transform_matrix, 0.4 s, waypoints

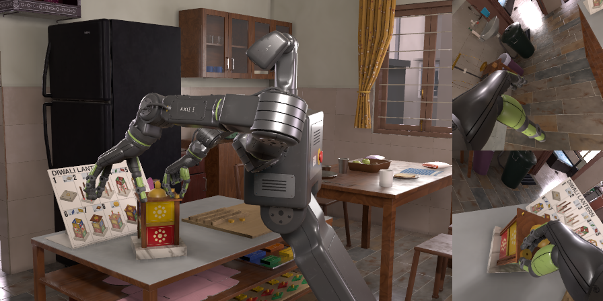R 417 -161 209, 0 0 -100, 98 18 0, 15, tips 15 32 124, 24 60 125, 6 64 125, -10 42 56, -22 42 51. L 313 399 326, 1 0 -100, -100 0 -1, 96, tips 15 12 123, 21 -106 124, 4 -106 125, -13 -107 122, -28 -104 102. Base. Camera -273 1419 574, 31 -94 -12, -95 -31 1
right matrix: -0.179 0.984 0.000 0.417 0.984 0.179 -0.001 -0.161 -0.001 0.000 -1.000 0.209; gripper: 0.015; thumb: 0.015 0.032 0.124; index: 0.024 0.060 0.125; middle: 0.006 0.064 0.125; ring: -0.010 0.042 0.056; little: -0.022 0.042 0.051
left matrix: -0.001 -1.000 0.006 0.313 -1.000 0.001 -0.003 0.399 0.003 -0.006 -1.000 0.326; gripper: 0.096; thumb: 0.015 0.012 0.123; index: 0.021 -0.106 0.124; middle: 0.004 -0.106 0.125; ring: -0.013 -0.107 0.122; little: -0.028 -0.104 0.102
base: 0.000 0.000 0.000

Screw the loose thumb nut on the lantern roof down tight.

right matrix: 0.666 0.746 0.006 0.418 0.746 -0.666 0.004 -0.161 0.007 0.002 -1.000 0.208; gripper: 0.000; thumb: 0.016 0.045 0.120; index: 0.023 0.054 0.123; middle: 0.006 0.055 0.122; ring: -0.011 0.043 0.056; little: -0.021 0.041 0.052
left matrix: 0.000 -1.000 0.005 0.314 -1.000 0.000 -0.003 0.400 0.003 -0.005 -1.000 0.325
